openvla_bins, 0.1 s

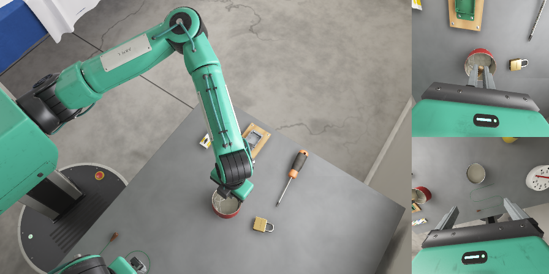R -180 322 699, 1 45 89, -68 66 -32, 110. L 70 163 982, 1 44 90, 78 56 -29, 12. Camera 1041, -1 -45 -89

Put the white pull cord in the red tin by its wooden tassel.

128 128 128 128 128 128 255 128 131 134 128 128 128 1
